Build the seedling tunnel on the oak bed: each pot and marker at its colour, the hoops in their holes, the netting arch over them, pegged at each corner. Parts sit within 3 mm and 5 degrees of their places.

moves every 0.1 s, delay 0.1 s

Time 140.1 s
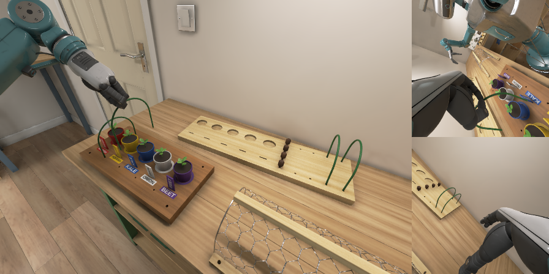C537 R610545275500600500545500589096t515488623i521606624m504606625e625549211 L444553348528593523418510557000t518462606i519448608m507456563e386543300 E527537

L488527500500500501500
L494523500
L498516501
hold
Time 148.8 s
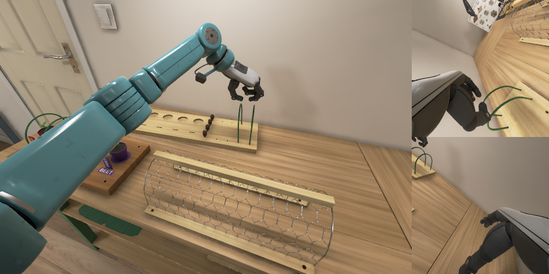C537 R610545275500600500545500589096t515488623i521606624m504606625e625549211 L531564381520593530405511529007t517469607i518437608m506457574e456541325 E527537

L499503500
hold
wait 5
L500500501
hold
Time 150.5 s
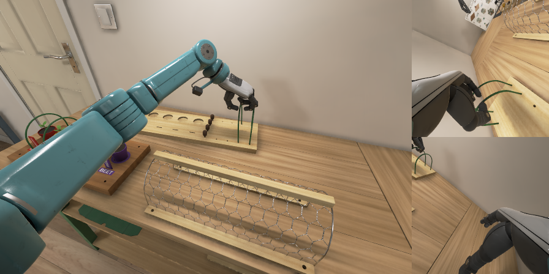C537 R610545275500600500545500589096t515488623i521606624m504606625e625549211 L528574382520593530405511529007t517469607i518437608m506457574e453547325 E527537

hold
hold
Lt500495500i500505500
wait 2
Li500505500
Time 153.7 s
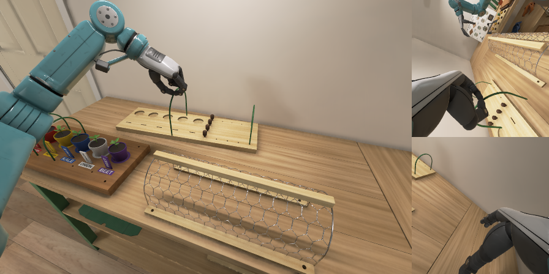C537 R610545275500600500545500589096t515488623i521606624m504606625e625549211 L473553368519594530405510531000t517462606i519448608m506455563e407545317 E527537

L447492487e467493477
L447492487
L447492487499501501500
L447492487
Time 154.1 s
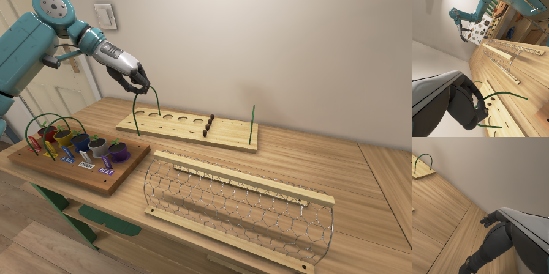C537 R610545275500600500545500589096t515488623i521606624m504606625e625549211 L450549362519594530405509531000t517462606i519448608m506455563e393543307 E527537

L447492487
L447492487500501501500
L449493487
L453497488
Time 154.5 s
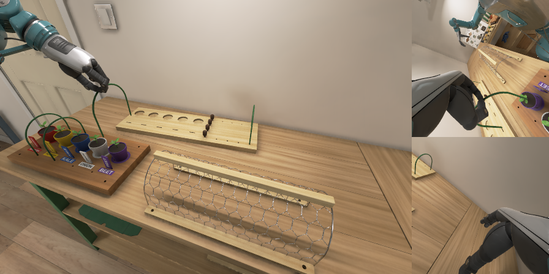C537 R610545275500600500545500589096t515488623i521606624m504606625e625549211 L427546356519594529406509533000t517462606i519448608m506455563e384540298 E527537

L458502490
L464507491500501501500
L470513493
L476519494
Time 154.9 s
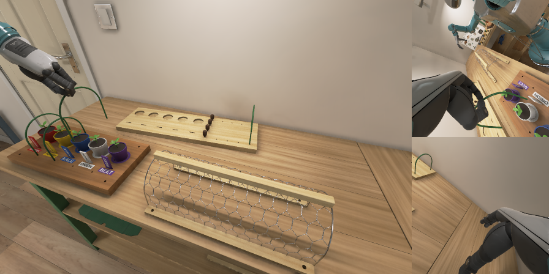C537 R610545275500600500545500589096t515488623i521606624m504606625e625549211 L410548352519594529406508533000t517462606i519448608m506455563e379538290 E527537

L481524495
L486530496
L491530498
L496525499
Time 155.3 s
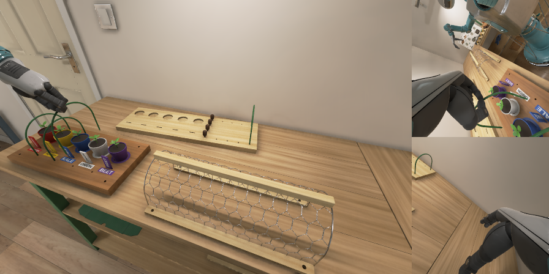C537 R610545275500600500545500589096t515488623i521606624m504606625e625549211 L403559350518594529406508533000t517462606i519448608m506455563e375536283 E527537

L498516500
L500507500
hold
hold
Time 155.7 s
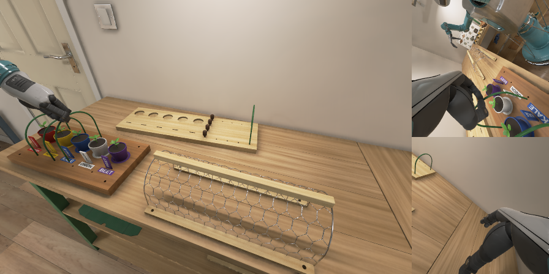C537 R610545275500600500545500589096t515488623i521606624m504606625e625549211 L402564350518594529406508534000t517462606i519448608m506455563e374536280 E527537

L500500500
hold
hold
L498504499498500498500
L497508498497499495500
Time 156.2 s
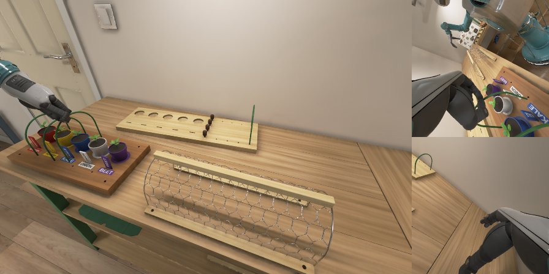C537 R610545275500600500545500589096t515488623i521606624m504606625e624549211 L402565350518594529406508533000t517462606i519448608m506455563e374536280 E527537

L499508499
L501505500
L502503501
L501502501
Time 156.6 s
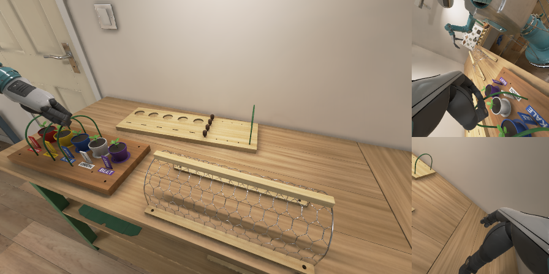C537 R610545275500600500545500589096t515488623i521606624m504606625e624549211 L402567349522594527406513532000t517462606i519448608m506455563e374536279 E527537

L500503501
L500503500t502496499i501505497
hold
hold
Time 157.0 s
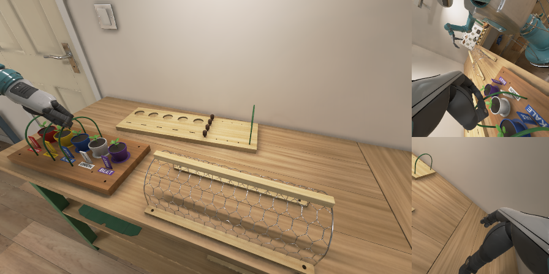C537 R610545275500600500545500589096t515488623i521606624m504606625e624549211 L402569350522594527406513532000t518462606i519448608m506455563e374536280 E527537

hold
L500502500
L500505500
L500507500
L500507500
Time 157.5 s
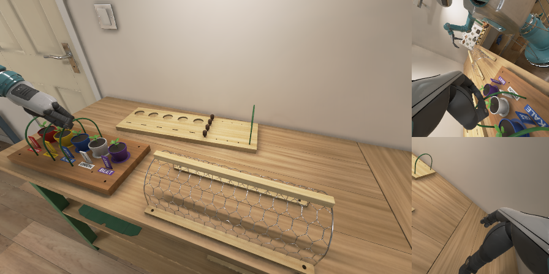C537 R610545275500600500545500589096t515488623i521606624m504606625e624549211 L402570350522594527406513532000t518462606i519448608m506455563e374536279 E527537

L500505499
L500503500
L500502500
hold
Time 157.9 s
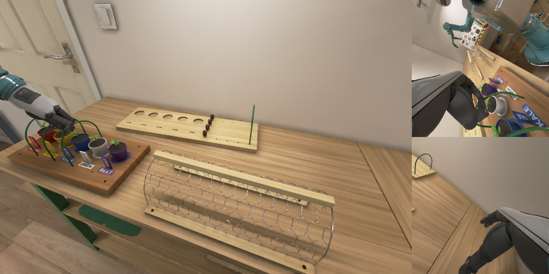C537 R610545275500600500545500589096t515488623i521606624m504606625e624549211 L402572350522594527406513533000t518462606i519448608m506455563e374536279 E527537

hold
Lt501497499i501504497
Lt500499500i500501499
Lt500501500i500499500
Lt500502500
Lt500503500i500498500
Lt500503500i499497500
Lt500506501i499493500m500500502
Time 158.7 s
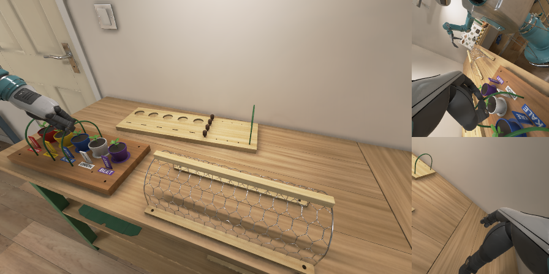C537 R610545275500600500545500589096t515488623i521606624m504606625e624549211 L402572349522594527406513532000t518465606i519446608m506455563e374536279 E527537

Li499492500m500501506
Lt500503500m500500506
Lm500500506
L500499500m500500506
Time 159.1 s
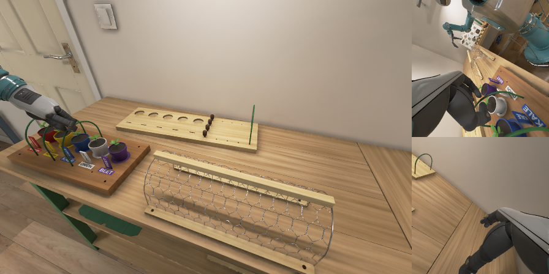C537 R610545275500600500545500589096t515488623i521606624m504606625e624549211 L402572349522594527406513532007t518469607i518438608m506456569e374536279 E527537

L500491500m500500502
L501483500m500500502
L507482501m500500502
L514486503m500500502
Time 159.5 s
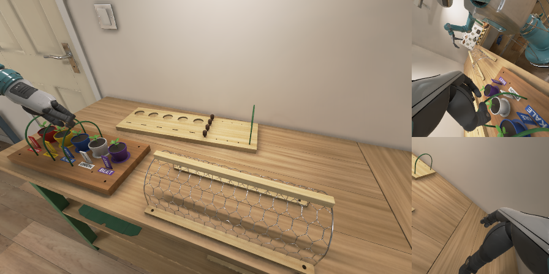C537 R610545275500600500545500589096t515488623i521606624m504606625e625549211 L403568349522594527406513532007t518469606i518438608m506456572e374536279 E527537

L528490506
L541494509500499499500
L549497510
L551499510
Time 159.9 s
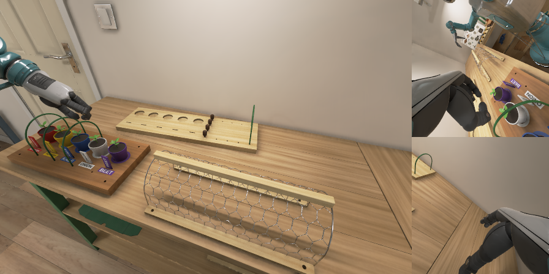C537 R610545275500600500545500589096t515488623i521606624m504606625e624549211 L416564353522594527406513532007t518469606i518438608m507456574e375537283 E527537

L551500511501500500500
L552501511
L552501511
L552501511500499500500
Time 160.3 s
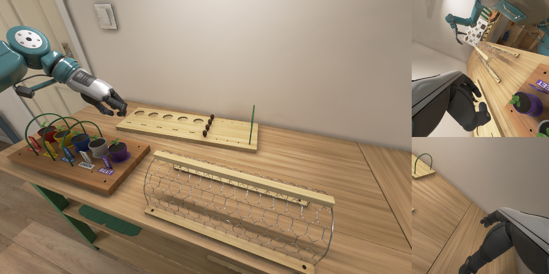C537 R610545275500600500545500589096t515488623i521606624m504606625e625549211 L438564357522594528406512532007t518469606i518438608m507456574e380541292 E527537

L552501510e521507526
L552501510
L552501511
L552502511501499500500
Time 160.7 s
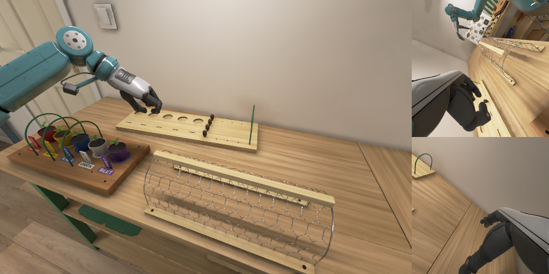C537 R610545275500600500545500589096t515488623i521606624m504606625e624549211 L460564362521594528406512531007t518469606i518438608m507456574e389544303 E527537

L552501511
L552501510
L552501511
L551501511
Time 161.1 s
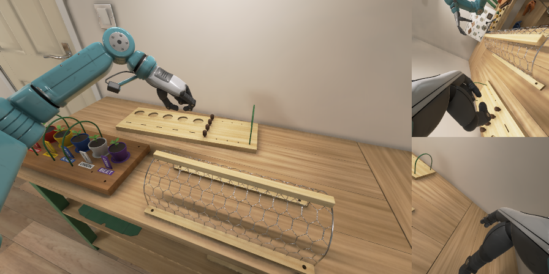C537 R610545275500600500545500589096t515488623i521606624m504606625e624549211 L483565367521594528405512530007t518469606i518438608m507456574e404547315 E527537

L551501510e539497517
L552501510501499500500e542495515
L552501511e544495512
L552501511
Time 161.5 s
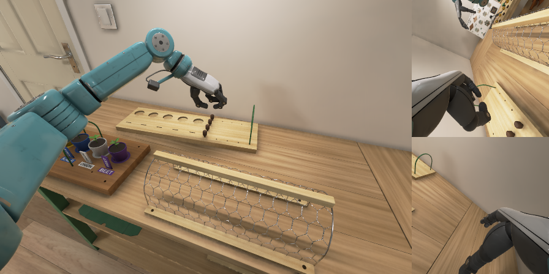C537 R610545275500600500545500589096t515488623i521606624m504606625e625549211 L505565372520594529405511530007t518469606i518438608m507456574e422546323 E527537

L552502511
L551501510501499499500
L549501510
L544501509
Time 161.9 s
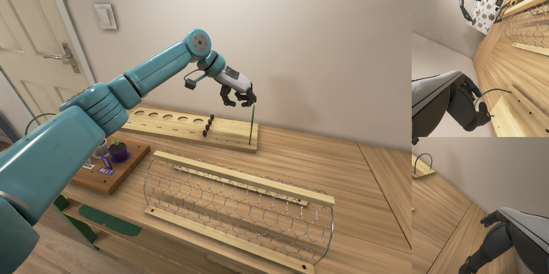C537 R610545275500600500545500589096t515488623i521606624m504606625e624549211 L527566376520593529405512529007t518469606i518438608m507456574e443544326 E527537

L534501507
L522500505
L510500503
hold
